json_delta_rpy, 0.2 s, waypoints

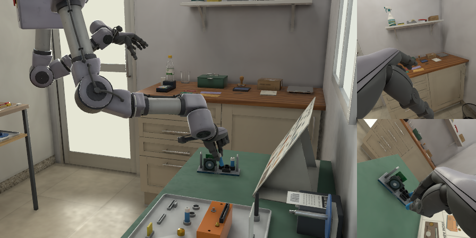R 491 -314 103, 39 6 -92, 55 79 28, 4, tips 15 37 125, 21 54 125, 5 59 126, -12 43 56, -28 40 51. L 438 332 419, 62 -12 -77, -64 -66 -41, 96, tips 15 13 123, 26 -106 124, 5 -107 125, -16 -106 122, -40 -102 103. Base. Camera -118 -1329 550, 40 88 -26, 91 -41 -1

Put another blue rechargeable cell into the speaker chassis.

{"right": {"position": {"x": 43.3, "y": 39.1, "z": -5.5}, "rotation": {"roll": 5.0, "pitch": 6.4, "yaw": -4.7}, "grip": 0.00, "thumb": {"thumb_x": 1.0, "thumb_y": 15.0, "thumb_z": -5.0}, "index": {"index_x": 0.0, "index_y": -5.0, "index_z": -2.0}, "middle": {"middle_x": 0.0, "middle_y": -10.5, "middle_z": -4.5}, "ring": {"ring_x": 0.1, "ring_y": -0.3, "ring_z": 0.3}, "little": {"little_x": 0.4, "little_y": -0.7, "little_z": 0.6}}, "left": {"position": {"x": 0.3, "y": 0.3, "z": 0.2}, "rotation": {"roll": -0.1, "pitch": 0.0, "yaw": -0.1}, "thumb": {"thumb_x": -0.7, "thumb_y": 0.0, "thumb_z": 0.2}, "index": {"index_x": 0.0, "index_y": 0.7, "index_z": -0.1}}, "base": {"forward": 0.1, "left": 0.1, "turn_left": 0.0}}
